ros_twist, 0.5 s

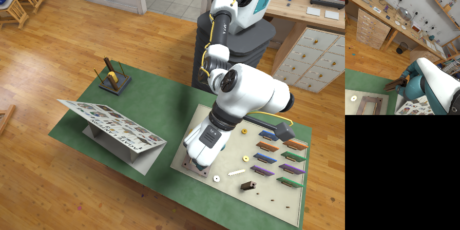R 448 -666 368, 0 0 -100, 21 -98 0, 6, tips 16 31 124, 16 59 125, 7 45 63, -10 43 56, -22 42 51. Base. Camera 496 -783 823, -40 25 -88, 59 81 -4

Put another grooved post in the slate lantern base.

twist: {linear: {x: 0.000, y: 0.000, z: 0.000}, angular: {x: 0.00, y: 0.00, z: 0.00}}
gripper: {position: 0.000}
thumb: {thumb_x: 0.000, thumb_y: 0.000, thumb_z: 0.000}
index: {index_x: 0.000, index_y: 0.000, index_z: 0.000}
middle: {middle_x: 0.000, middle_y: 0.000, middle_z: 0.000}
ring: {ring_x: 0.000, ring_y: 0.000, ring_z: 0.000}
little: {little_x: 0.000, little_y: 0.000, little_z: 0.000}
cmd_vel: {linear: {x: -0.085, y: -0.020}, angular: {z: -0.598}}
